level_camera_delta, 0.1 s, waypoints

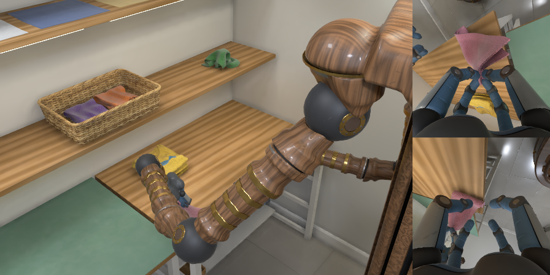R 122 1082 1169, -55 82 -16, 14 -10 -99, 60, tips 0 -40 179, 40 0 179, 0 39 178, -40 0 179. L -131 1049 1126, 29 90 31, -34 40 -85, 8, tips 0 14 175, 13 -3 174, 1 -14 174, -14 0 174. Base. Camera 1196, -2 55 83, 100 3 0

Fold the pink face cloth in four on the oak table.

R500500501500500500500t500500500i500500500m500500500r499500499 L500500500500500500492t500476483i467502473m500533474r534500474 B500500500
